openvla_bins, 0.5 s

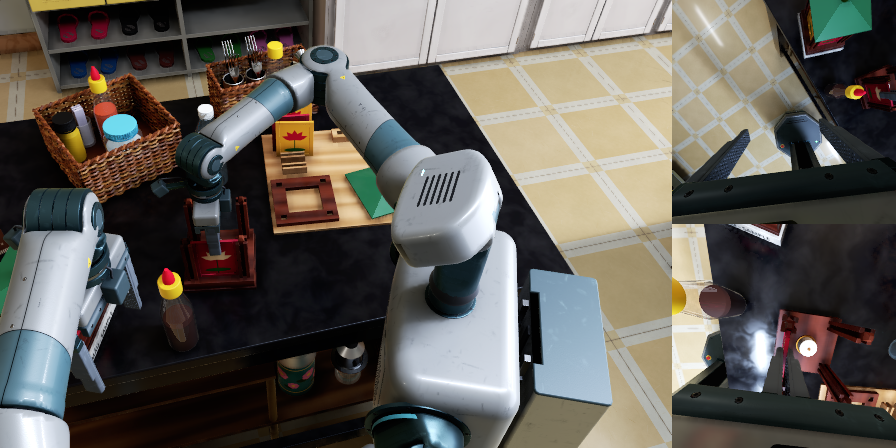R -256 49 1364, -4 67 75, -10 -75 66, 5. L -317 167 919, -4 67 75, 16 -73 66, 128. Base. Camera 1188, 4 -66 -75

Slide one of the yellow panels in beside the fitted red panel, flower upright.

129 128 128 128 128 128 36 128 128 128 128 128 128 255 128 128 128
